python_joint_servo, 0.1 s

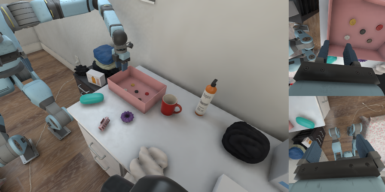R joints 103 9 -84 93 -76 97 -95, 507 64 337, 0 0 -100, 0 -100 0, 94. L joints 112 78 -122 107 91 -79 -63, 508 534 138, 1 0 -100, 100 0 1, 40. Torso joints 176. Camera 1071 37 644, -43 56 -71, 76 65 6
right.servo_j([1.802, 0.155, -1.466, 1.619, -1.333, 1.696, -1.650])
right.gripper.move(0.094)
left.servo_j([1.955, 1.370, -2.122, 1.860, 1.595, -1.377, -1.108])
left.gripper.move(0.040)
torso.move(0.176)

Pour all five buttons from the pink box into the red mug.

right.servo_j([1.801, 0.155, -1.467, 1.618, -1.334, 1.696, -1.652])
left.servo_j([1.945, 1.445, -2.121, 1.904, 1.557, -1.389, -1.121])
